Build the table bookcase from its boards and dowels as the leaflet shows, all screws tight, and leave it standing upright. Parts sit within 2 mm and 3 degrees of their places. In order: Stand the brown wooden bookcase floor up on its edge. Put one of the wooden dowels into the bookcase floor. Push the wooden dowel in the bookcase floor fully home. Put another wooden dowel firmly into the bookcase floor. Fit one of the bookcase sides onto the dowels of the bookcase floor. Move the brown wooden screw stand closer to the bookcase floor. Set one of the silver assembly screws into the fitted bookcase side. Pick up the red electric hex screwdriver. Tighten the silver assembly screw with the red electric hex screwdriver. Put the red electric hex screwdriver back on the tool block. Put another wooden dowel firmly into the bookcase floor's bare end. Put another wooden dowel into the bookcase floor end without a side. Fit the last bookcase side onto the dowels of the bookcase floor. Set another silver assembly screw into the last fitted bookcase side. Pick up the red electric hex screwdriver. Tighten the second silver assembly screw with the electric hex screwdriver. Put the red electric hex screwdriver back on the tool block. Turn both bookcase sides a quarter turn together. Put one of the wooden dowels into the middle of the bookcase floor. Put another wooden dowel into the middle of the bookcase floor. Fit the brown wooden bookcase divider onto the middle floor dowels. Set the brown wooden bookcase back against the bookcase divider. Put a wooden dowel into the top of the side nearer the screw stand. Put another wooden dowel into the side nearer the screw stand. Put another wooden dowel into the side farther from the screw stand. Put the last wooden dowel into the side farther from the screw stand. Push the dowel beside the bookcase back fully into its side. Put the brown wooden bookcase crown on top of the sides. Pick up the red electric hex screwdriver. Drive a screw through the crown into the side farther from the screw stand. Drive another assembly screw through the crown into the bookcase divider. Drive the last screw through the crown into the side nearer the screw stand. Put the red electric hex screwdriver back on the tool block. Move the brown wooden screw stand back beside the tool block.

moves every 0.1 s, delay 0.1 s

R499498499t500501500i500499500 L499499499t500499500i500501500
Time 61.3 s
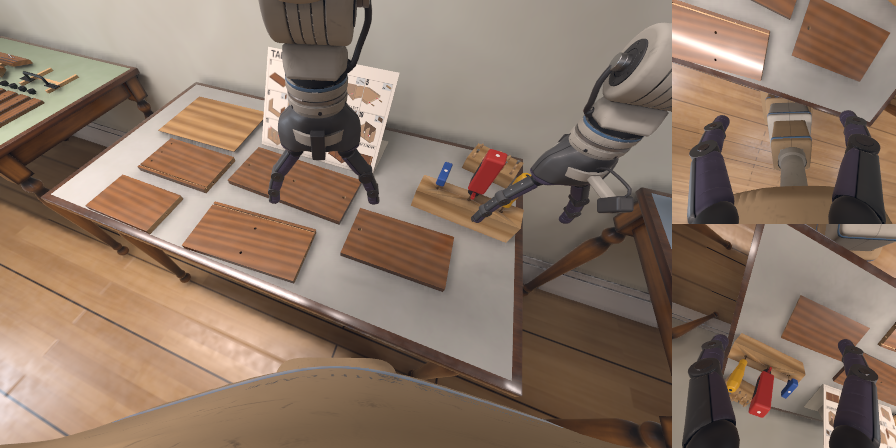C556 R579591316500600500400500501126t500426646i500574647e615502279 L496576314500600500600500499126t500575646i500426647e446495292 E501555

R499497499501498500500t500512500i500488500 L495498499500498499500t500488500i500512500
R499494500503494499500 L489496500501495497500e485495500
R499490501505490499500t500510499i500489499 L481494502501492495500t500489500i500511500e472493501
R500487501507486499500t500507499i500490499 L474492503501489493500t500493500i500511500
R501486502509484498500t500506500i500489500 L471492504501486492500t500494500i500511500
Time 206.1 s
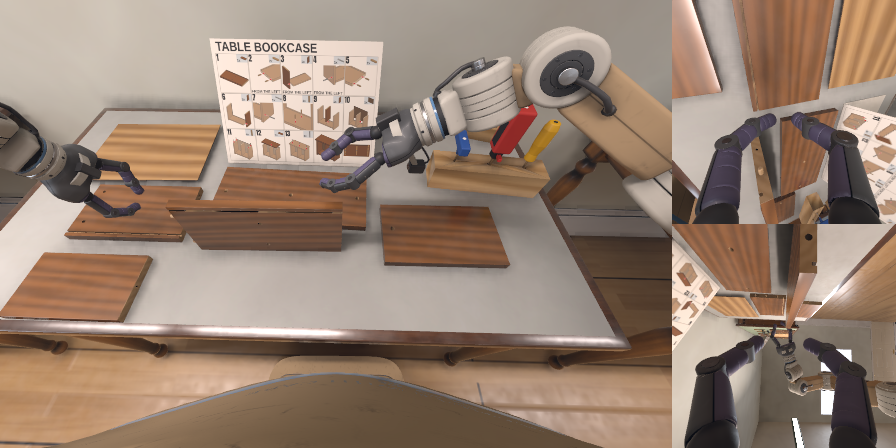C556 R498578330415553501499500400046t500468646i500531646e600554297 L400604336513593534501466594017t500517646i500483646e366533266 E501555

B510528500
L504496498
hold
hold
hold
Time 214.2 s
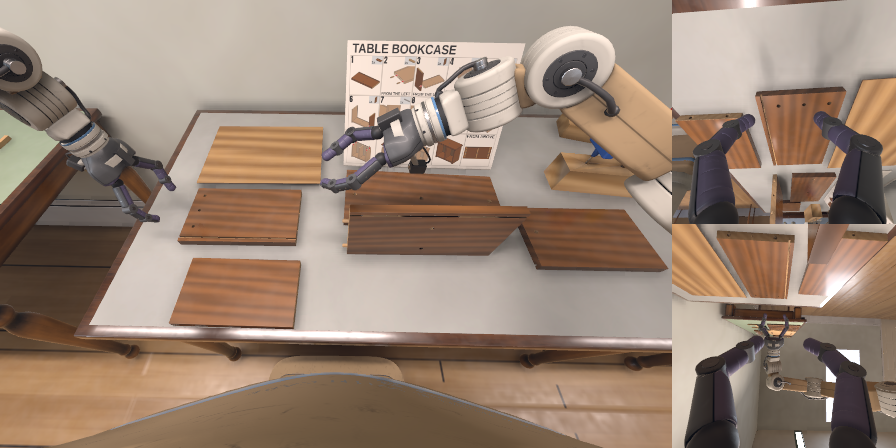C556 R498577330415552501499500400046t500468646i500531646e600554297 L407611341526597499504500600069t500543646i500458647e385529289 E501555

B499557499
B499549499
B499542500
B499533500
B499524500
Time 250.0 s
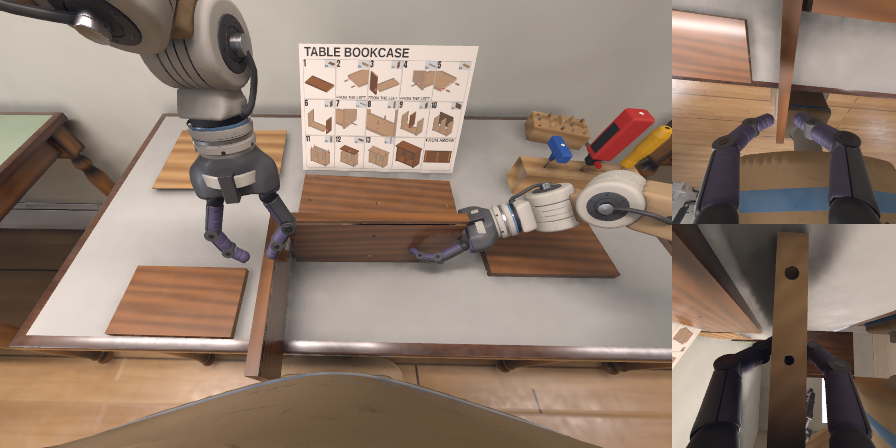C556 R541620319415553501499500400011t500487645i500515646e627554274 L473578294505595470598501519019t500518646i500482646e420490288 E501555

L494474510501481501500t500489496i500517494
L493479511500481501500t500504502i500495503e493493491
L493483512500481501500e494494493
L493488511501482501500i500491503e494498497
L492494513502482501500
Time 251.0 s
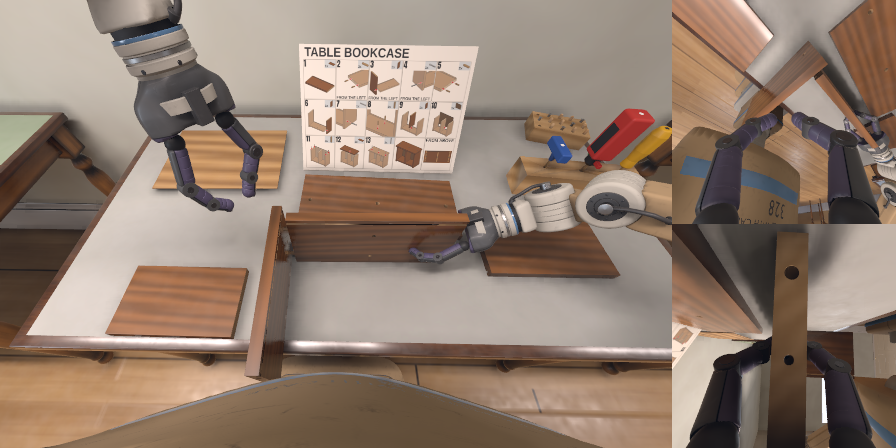C556 R541620319415553501499500400011t500487645i500514646e627554274 L467569309518597482562503578016t500517646i500484646e409491286 E501555

L493527512501482501500
L493532511502482501500
L493537510502482501500
L494542509502481501500
L495546507502482501500
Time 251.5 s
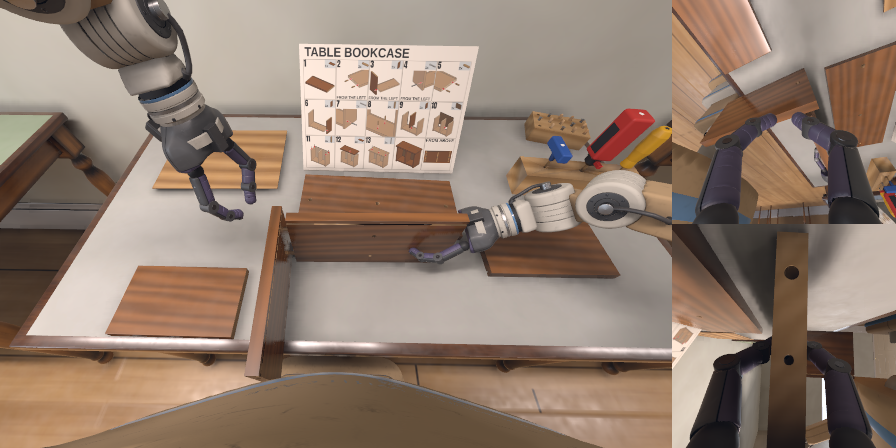C556 R541620319415553501499500400011t500487645i500514646e628554274 L464586316521597490533503595016t500517646i500484646e404502293 E501555

L496545506502484501500e499526513
L497543504502487500500e502526512
L498538502502489500500e502523510
L499532500501491500500
L501527500501492500500
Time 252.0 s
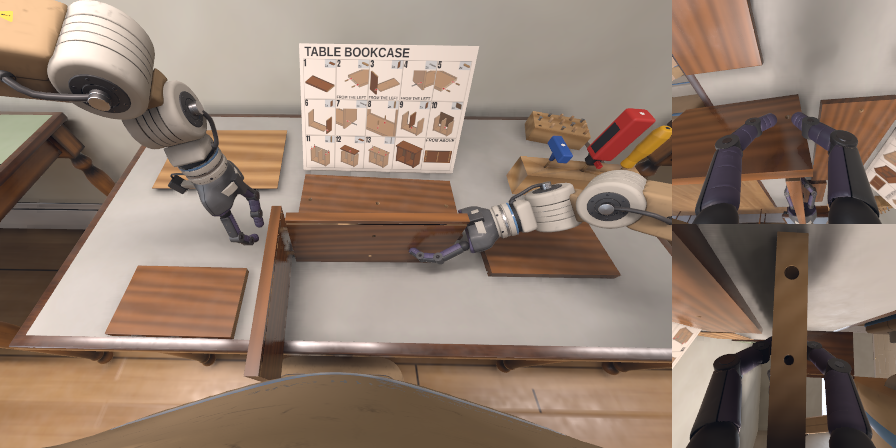C556 R541620319415553501499500400011t500487645i500514646e628554274 L462609319521598497508501600016t500517646i500484646e405515298 E501555

L507517500501495500500
L512508499
L513502499501499500500
L510499499
L505498499
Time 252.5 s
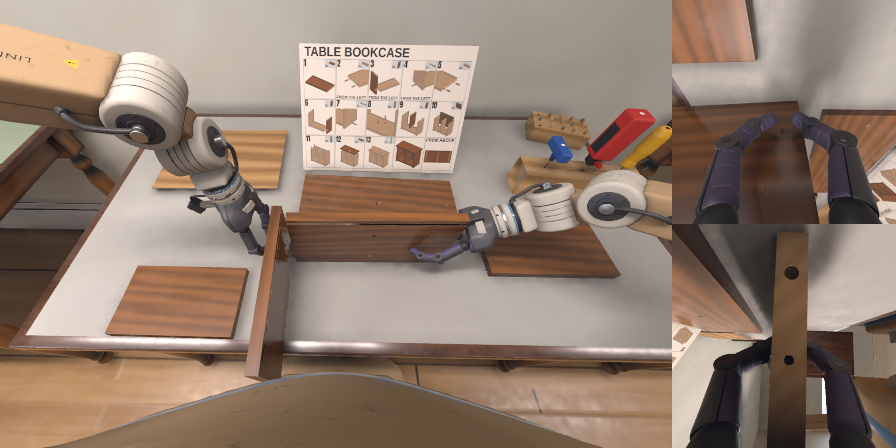C556 R541620319415553501499500400011t500487645i500514646e628554274 L467616319521598499501501600016t500517646i500484646e409519301 E501555

hold
hold
hold
R499498499 L501499499
R498498499t500537476i500449454 L503499499
L504499499
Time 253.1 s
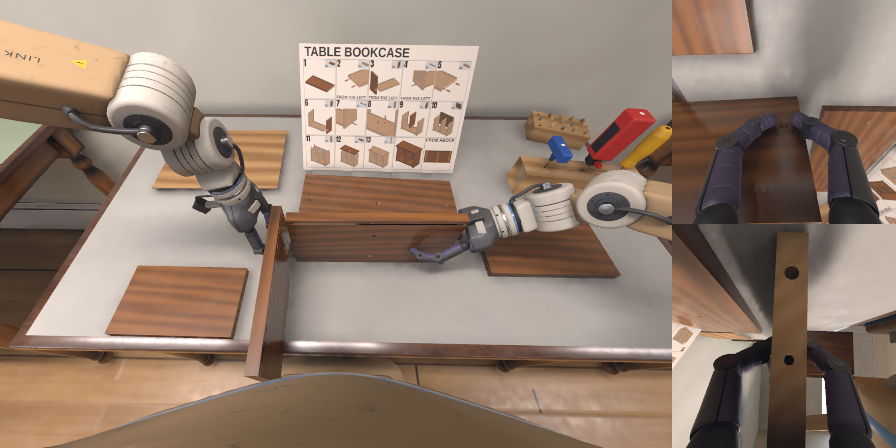C556 R541620319415553501499500400011t500487645i500514646e627554274 L469616319521598499501500600016t500517646i500484646e410519301 E501555

R497498499 L504499499
L504498499
R496497499 L505498499
L506498500
R495498499 L507498500
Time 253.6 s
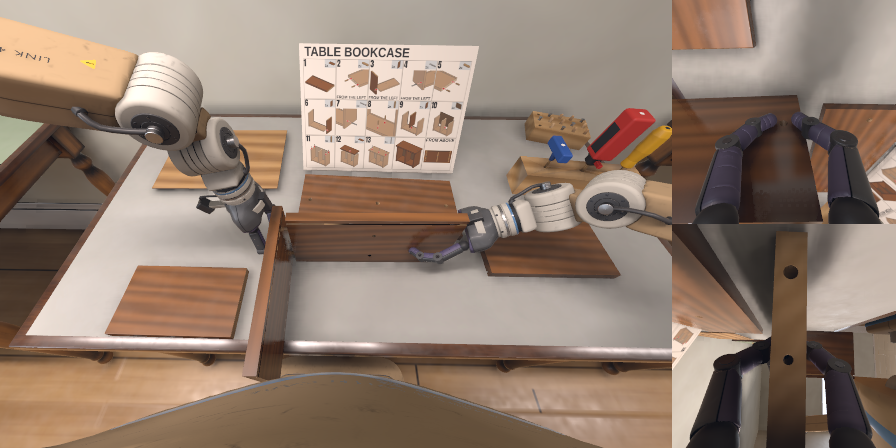C556 R541620319415553501499500400011t500487645i500514646e627554274 L470616319520598499500500600016t500517646i500484646e412519302 E501555

R494498499 L509498499
R493498499 L510498499i500500501
R492497499 L511498499
L512498499
R491498498t500538473i500450459 L513498500
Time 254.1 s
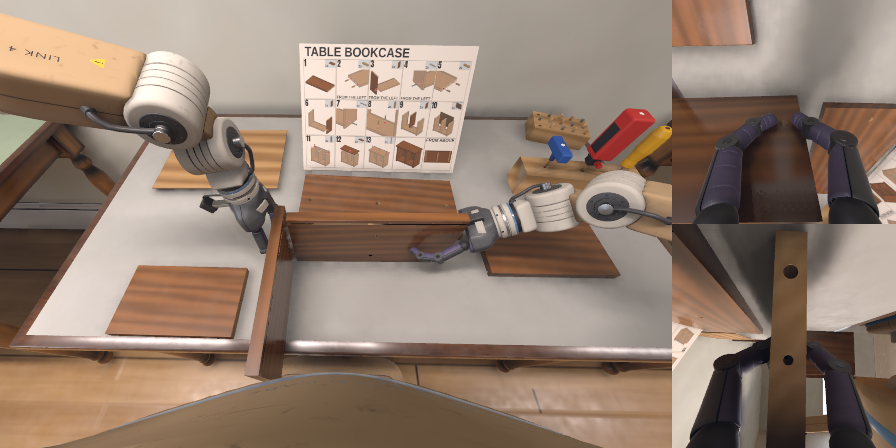C556 R541620319415553501498500400011t500488645i500514646e628554274 L471616320519598499500501600016t500517646i500484646e414519302 E501555

R490498498 L514498500
R489498498 L515498499i500499501
R488498498 L516498499
R487498498 L518498499
R486498498 L519498500t500499500
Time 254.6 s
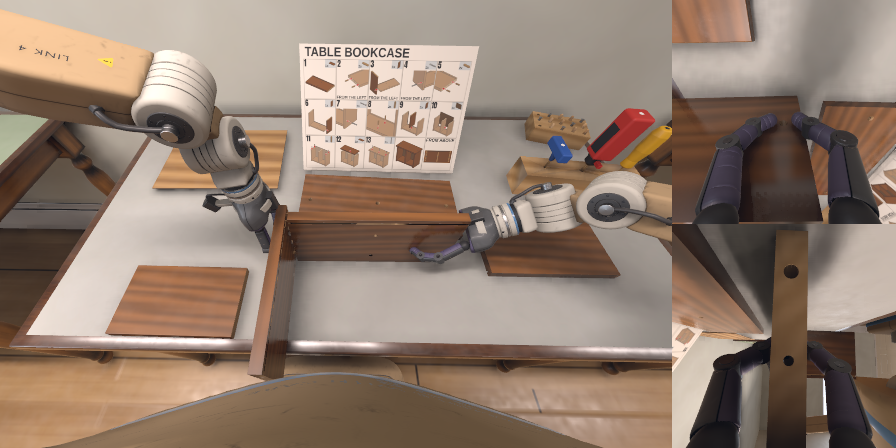C556 R542620319415553502498500400010t500488645i500515646e628555274 L472616320517598499500501600016t500517646i500484646e416519303 E501555

R500498499500500500500 L499499499500500500500
Li500499501
R497498499 Li500499500
Lt500501500i500500499
hold
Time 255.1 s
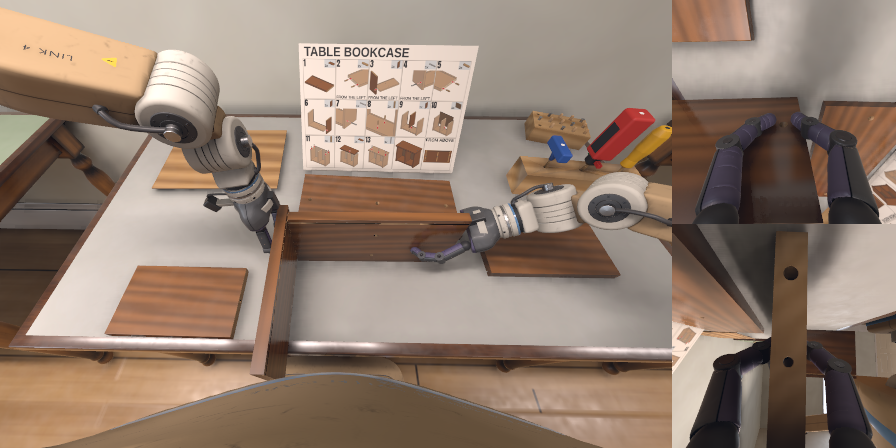C556 R542620319415552502498500400010t500488645i500515646e628555273 L472616320517599499500501600016t500516646i500483647e415519303 E501555

hold
R497497498500499499500 L497498499
L494497498
R496498497 L491497498
L489497498
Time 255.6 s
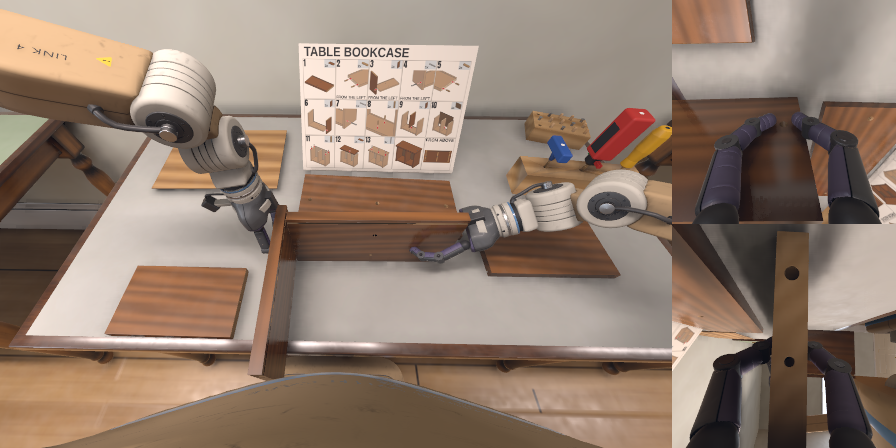C556 R541619319415553501499500400010t500488645i500515646e627554274 L470616320517599499500501600017t500517646i500483646e413519302 E501555

R497498497 L490497498
L493498498
hold
hold
L499498499
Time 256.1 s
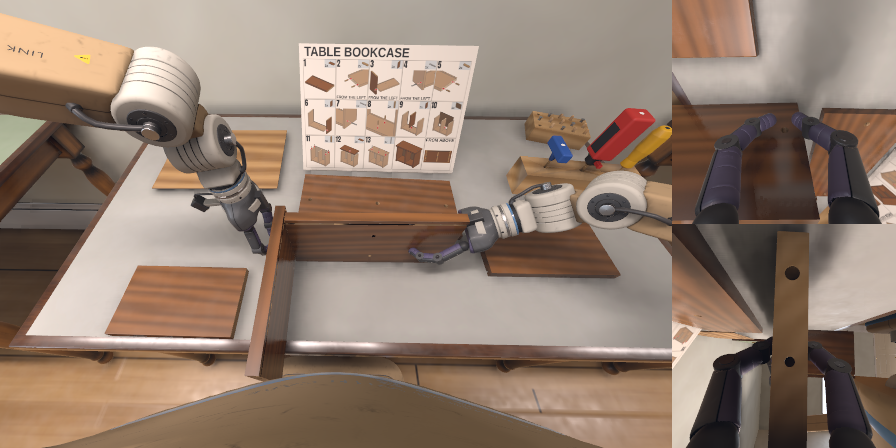C556 R541619319415553501499500400010t500488645i500515646e628555274 L467615319517599499500501600017t500517646i500483646e411518301 E501555

hold
hold
L499499499
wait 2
Rt500530482i500458472
Rt500511495i500483493
Rt500499500i500501500
Rt500497500i500503500
Rt500496500i500504500
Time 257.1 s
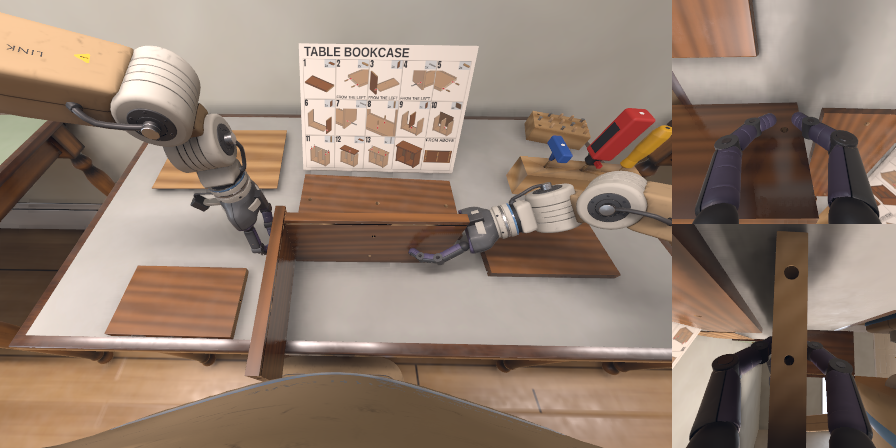C556 R541619318415553501499500400016t500485645i500517646e628555274 L467615319517599499500501600017t500517646i500483646e411518301 E501555

R498498499t500484500i500515500
Rt500482500
Rt500488500i500510500
hold
hold
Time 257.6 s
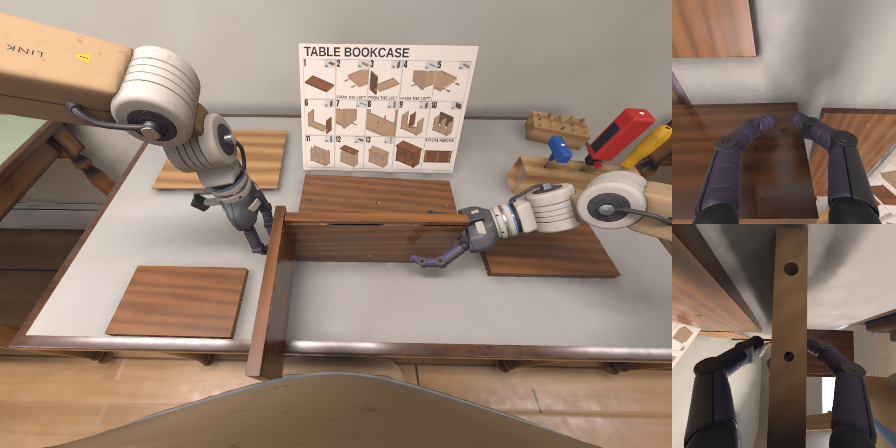C556 R541619318415552501499500400046t500468645i500531646e627555274 L467615319517599499500501600017t500517646i500483646e411518301 E501555

L499499499
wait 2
R501496499 L499493499t500512500i500488500
R505494499 L499486499t500524500i500476500
R510491499 L499479499t500534500i500466500
R514489498 L499474499t500537500i500462500
R518486499 L499466498i500471499
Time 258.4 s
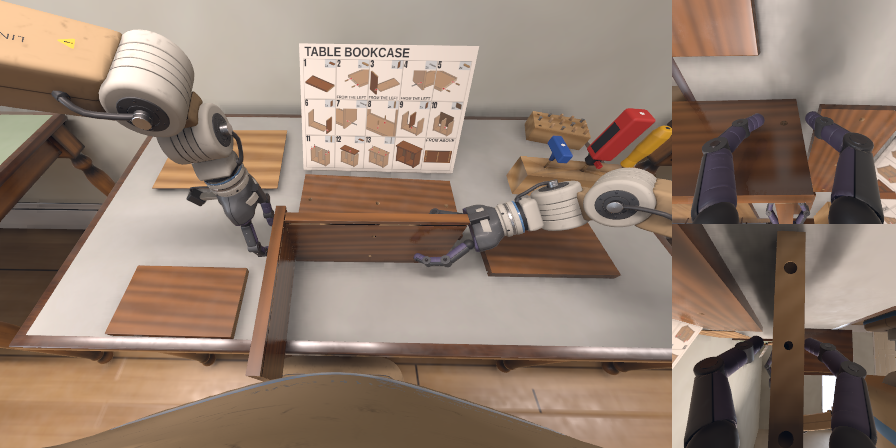C556 R544617318415553501499500400046t500468645i500531646e630552272 L467609319517599499500501600072t500546647i500457647e410513300 E501555

R521484499 L500459498t500515499i500483499
R526482499 L500452499e500471487
R529481498 L499448499e501469484
R530482498 L499447499
R527485499 L499452499
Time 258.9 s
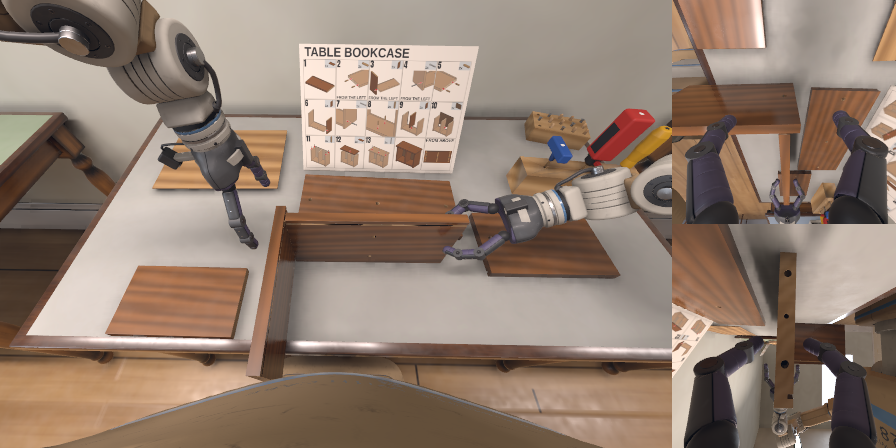C556 R558608318415553501499500400046t500468645i500531646e635546265 L467585319517599500500500600115t500567646i500434647e408499292 E501555

R522488500 L499460499
R515492499 L499473499
R507495499 L499486499
hold
L499499499
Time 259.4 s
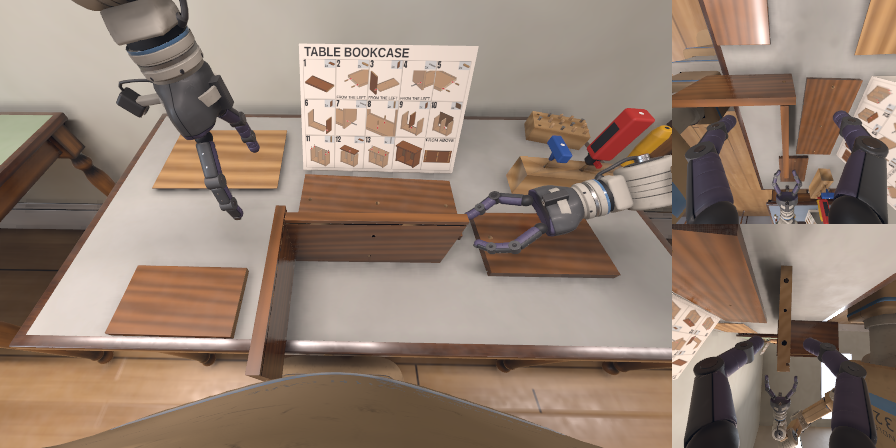C556 R567604318415553501499500400046t500468645i500531646e636544263 L467570320517599499500501600116t500567646i500434647e409493288 E501555

hold
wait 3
R498499499
hold
hold
hold
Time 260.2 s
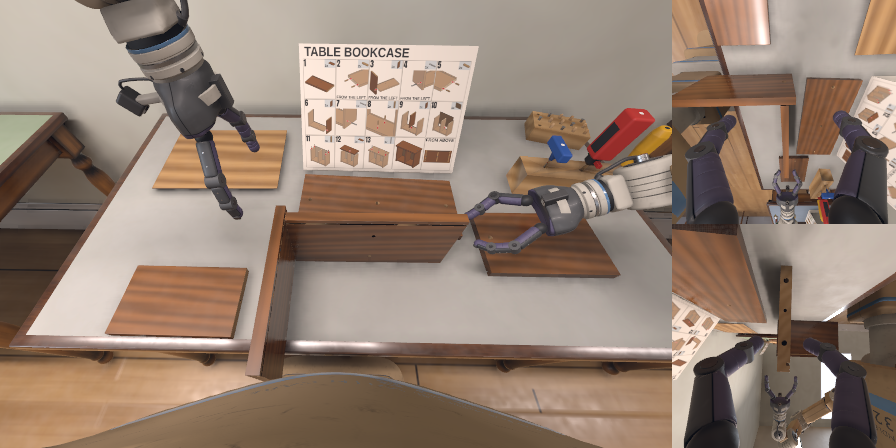C556 R567604318415553501499500400046t500468645i500531646e636544263 L467570320517599499500501600116t500567646i500434647e409493288 E501555

B500499497
B501495489
B503488478
B504482466
R502500499 B505477454
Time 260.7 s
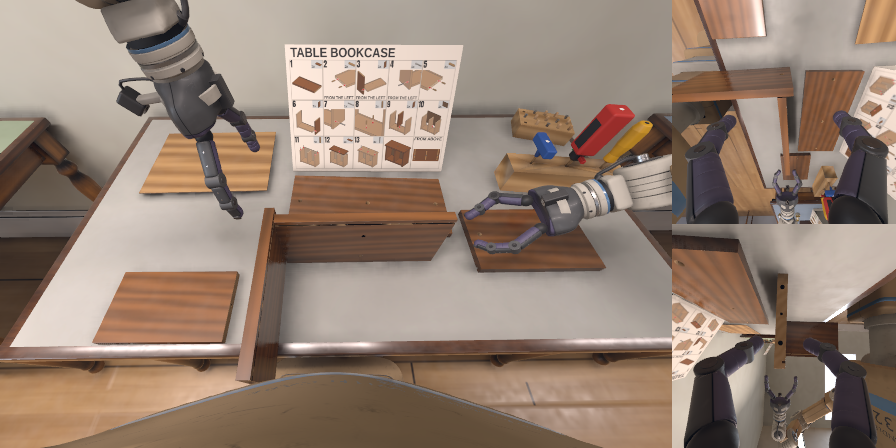C556 R567604318415553501499500400046t500468645i500531646e637544263 L467570320517598499500501600116t500567646i500434647e410493288 E501555

B505472444
B506467436
B507463428
B507462424
B506461423
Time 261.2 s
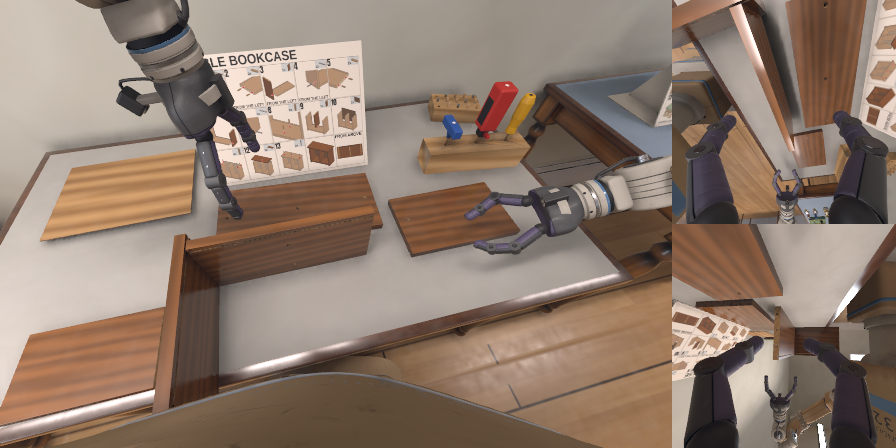C556 R567605318415553501499499400046t500468645i500531646e636544263 L467570319517599499500501600116t500567646i500434647e410493288 E501555

B506460422
B507461424
B507463427
B506465431
B505469440
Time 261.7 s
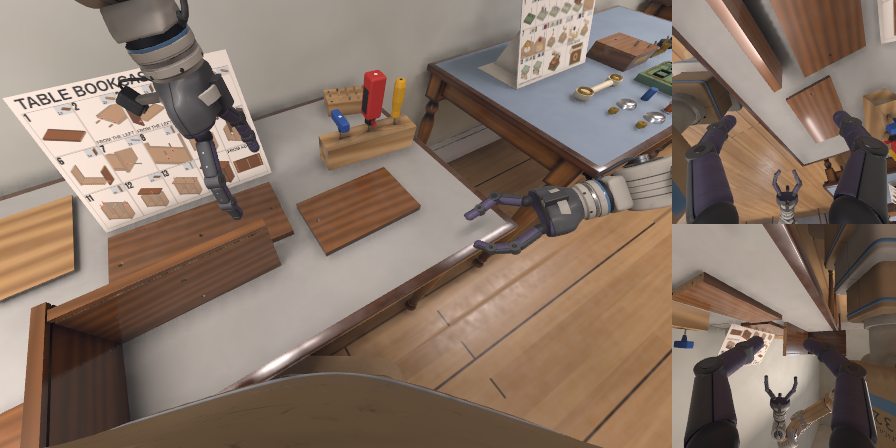C556 R566605318415553501499499400046t500468645i500531646e636544263 L467570319517599499500501600116t500567646i500434647e409493287 E501555

B505473447
B505479458
B504484469
B502490481
B501496491
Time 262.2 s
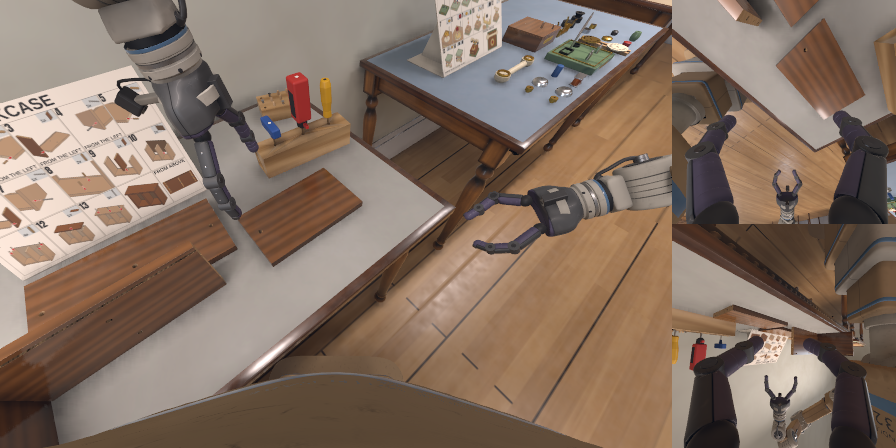C556 R566605318415553501499500400046t500468645i500531646e635544263 L467570319517599499500501600116t500567646i500434647e408493288 E501555

B504499491
B509498482
B515496470
B521494458
B527492447
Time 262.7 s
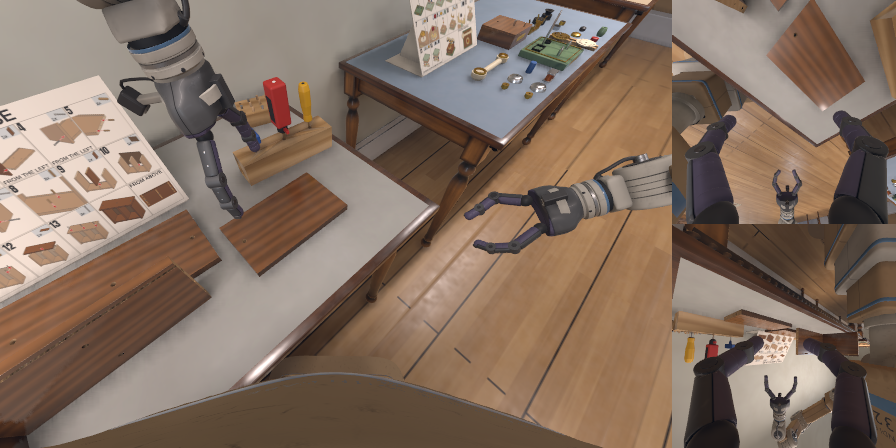C556 R567604319415553501499500400046t500468645i500531646e636544264 L467570320517599499500501600116t500567646i500434647e410493289 E501555

B531491440
B535490431
B536489426
B538487422
B539487420
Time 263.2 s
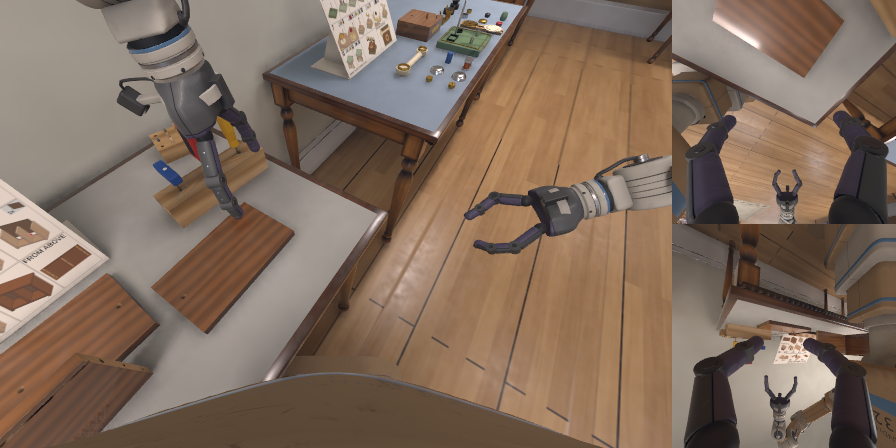C556 R567604318415553501499500400046t500468645i500531646e636544263 L467570320517599499500501600116t500567646i500434647e410493288 E501555

B539488422
B537488425
B534489432
B532490437
B527492445
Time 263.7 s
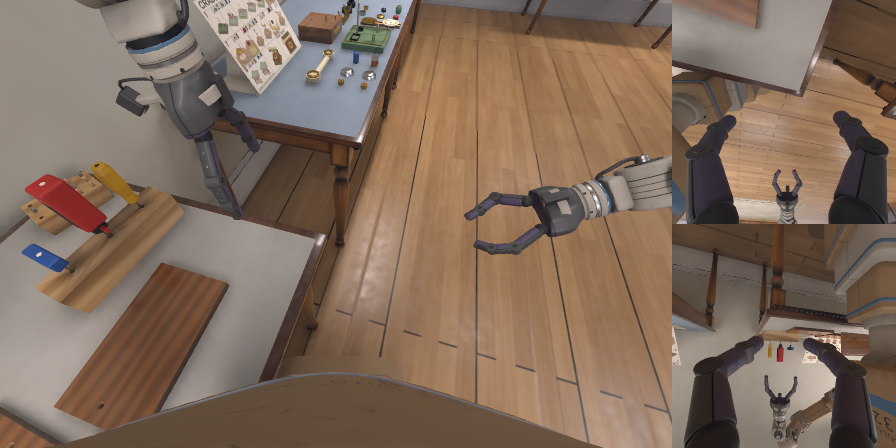C556 R567604318415553501499500400046t500468645i500531646e636544263 L467570319517599499500501600116t500567646i500434647e409493288 E501555

B521494456
B517495466
B511497479
B505499491
hold
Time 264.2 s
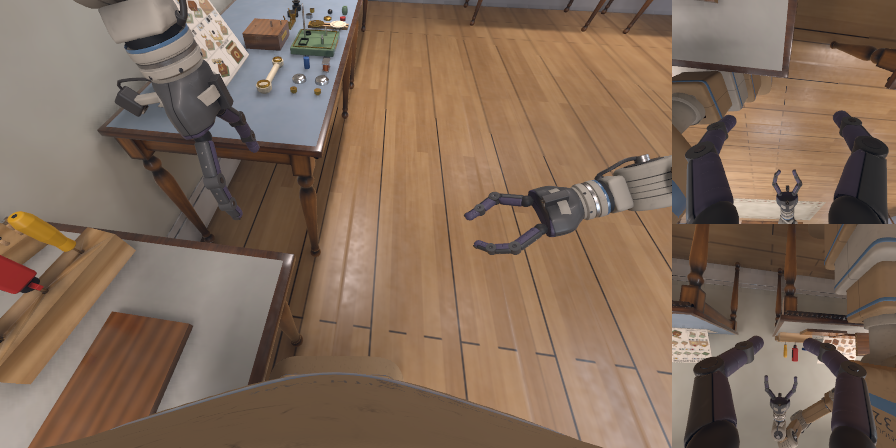C556 R566605318415553501499499400046t500468645i500531646e636544262 L467570319517599499500501600116t500567646i500434647e409493287 E501555

hold
hold
hold
E502499
E519492
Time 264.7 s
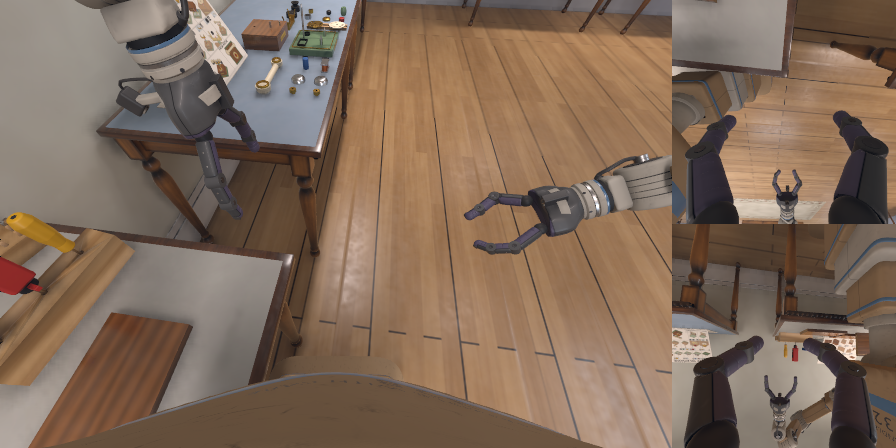C556 R567605318415553501499500400046t500468645i500531646e636544263 L467570320517599499500501600116t500567646i500434647e409493288 E501555

E548480
E578468
E593462
E588464
E562474
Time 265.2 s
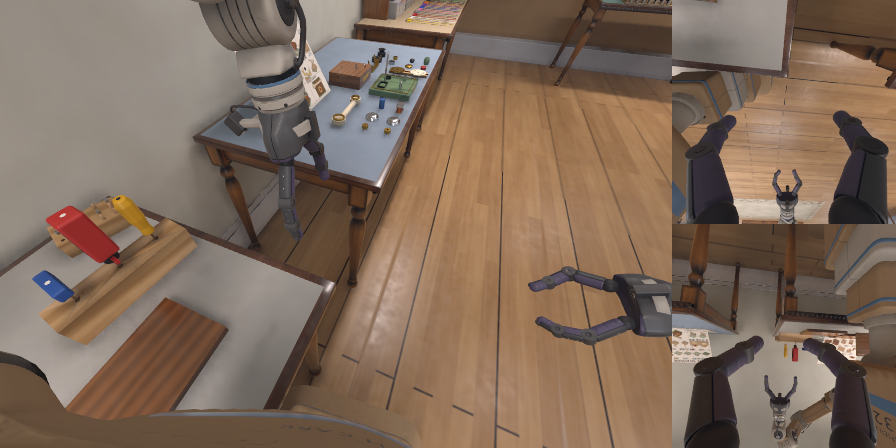C547 R593607287421553531464500407046t500468645i500531646e638547212 L500573324516599493535501594116t500567646i500434647e435495315 E521547

hold
hold
hold
hold
hold
hold
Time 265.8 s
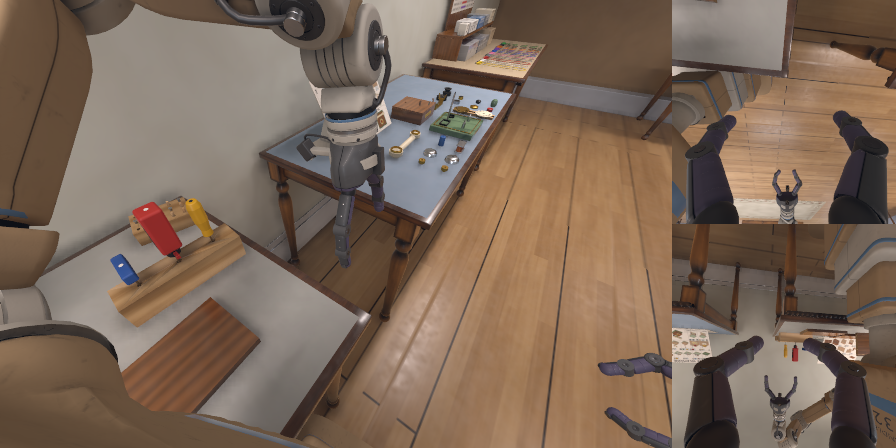C545 R599608276425553539453500412046t500468645i500531646e635548195 L511574323515599491546501589116t500567646i500434647e445496321 E528544

L491493507
L483487515500499500500
L473483524500498500500
L465482531501497500500
L460484534501495500500
